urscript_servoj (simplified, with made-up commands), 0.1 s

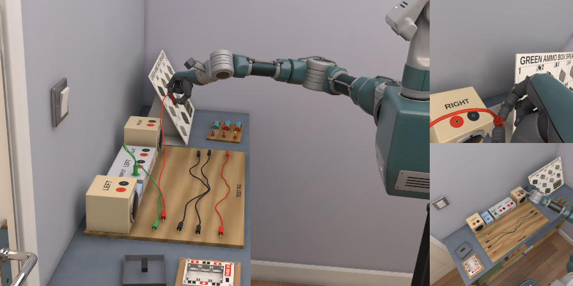R joints 84 61 -78 85 41 -65 82, 699 -399 196, 38 4 -92, 67 -70 25, 2, tips 18 33 107, 20 55 109, 6 45 63, -10 43 55, -22 42 50. Torso joints 652. Base. Camera 379 1306 776, 10 -92 -38, -99 -13 6
servoj([1.4617, 1.0588, -1.3650, 1.4877, 0.7113, -1.1329, 1.4377])
rq_move(250)
set_thumb([0.018, 0.033, 0.107])
set_index([0.020, 0.055, 0.109])
set_middle([0.006, 0.045, 0.063])
set_ring([-0.010, 0.043, 0.055])
set_little([-0.022, 0.042, 0.050])
set_torso([0.652])
set_base([0.000, 0.000, 0.0000])

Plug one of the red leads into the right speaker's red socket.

servoj([1.4349, 0.9938, -1.3223, 1.4003, 0.7014, -1.1107, 1.5835])
rq_move(255)
set_thumb([0.018, 0.037, 0.104])
set_index([0.020, 0.047, 0.104])
set_middle([0.006, 0.044, 0.063])
set_ring([-0.010, 0.043, 0.056])
set_little([-0.021, 0.041, 0.051])
set_base([0.000, 0.000, -0.0001])
